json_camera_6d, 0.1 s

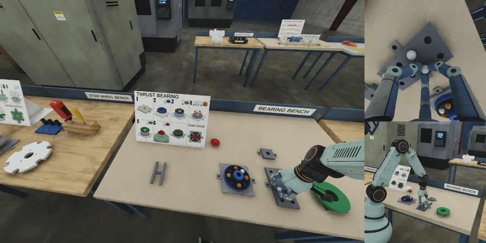R 435 298 553, 0 71 70, -98 15 -15, 14, tips 0 -15 146, 13 7 146, -13 7 146. Base. Camera 632, 0 -71 -70
{"arm": {"position": [0.435, 0.298, 0.553], "rotation": [0.213, 0.685, -0.697, -0.977, 0.146, -0.154], "gripper": 0.014, "thumb": [0.000, -0.015, 0.146], "index": [0.013, 0.007, 0.146], "middle": [-0.013, 0.007, 0.146]}, "base": [0.000, 0.000, 0.000]}

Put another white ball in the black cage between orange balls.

{"arm": {"position": [0.428, 0.280, 0.540], "rotation": [0.208, 0.686, -0.697, -0.978, 0.144, -0.151], "gripper": 0.000, "thumb": [0.000, -0.009, 0.143], "index": [0.004, 0.002, 0.141], "middle": [-0.004, 0.002, 0.141]}, "base": [0.000, 0.000, 0.000]}
